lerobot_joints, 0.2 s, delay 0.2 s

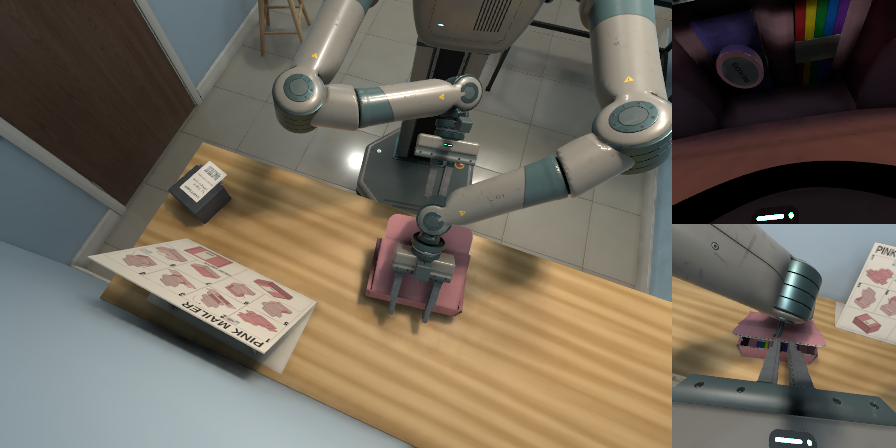R joints 83 15 -100 130 29 -108 110, 582 -7 1018, 79 -1 -61, -1 -100 0, 14. L joints 93 6 -123 81 48 -55 -80, 798 -6 901, 67 0 -75, 1 100 0, 70. Torso joints 754. Base. Camera 954 -107 1753, -37 -13 -92, -24 97 -5
{"right_j1.pos": 83.1, "right_j2.pos": 15.1, "right_j3.pos": -100.2, "right_j4.pos": 129.7, "right_j5.pos": 28.8, "right_j6.pos": -107.6, "right_j7.pos": 110.5, "right_grip.pos": 11, "left_j1.pos": 92.6, "left_j2.pos": 6.0, "left_j3.pos": -123.4, "left_j4.pos": 80.8, "left_j5.pos": 48.2, "left_j6.pos": -54.7, "left_j7.pos": -79.8, "left_grip.pos": 54, "t1.pos": 754.1, "forward.pos": 0.0, "left.pos": 0.0, "turn_left.pos": 0.0}

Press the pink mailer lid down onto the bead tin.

{"right_j1.pos": 83.7, "right_j2.pos": 14.3, "right_j3.pos": -98.8, "right_j4.pos": 128.4, "right_j5.pos": 30.3, "right_j6.pos": -107.2, "right_j7.pos": 109.6, "right_grip.pos": 11, "left_j1.pos": 92.6, "left_j2.pos": 6.2, "left_j3.pos": -123.4, "left_j4.pos": 81.0, "left_j5.pos": 47.5, "left_j6.pos": -54.6, "left_j7.pos": -79.4, "left_grip.pos": 54, "t1.pos": 754.1, "forward.pos": -0.1, "left.pos": 0.1, "turn_left.pos": 0.0}
